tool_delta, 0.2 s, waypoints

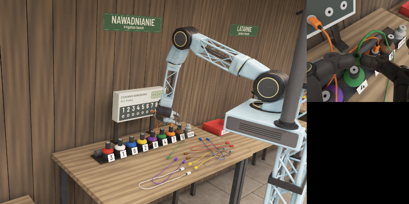R 131 667 1920, 7 49 87, 100 1 -8, 7, tips 0 -17 158, 30 94 177, 0 13 160, -30 95 176. Camera 868, 2 28 96, 100 -8 0

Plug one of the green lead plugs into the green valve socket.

R482490529504498492493t500518489i500500500m500472481r500501500
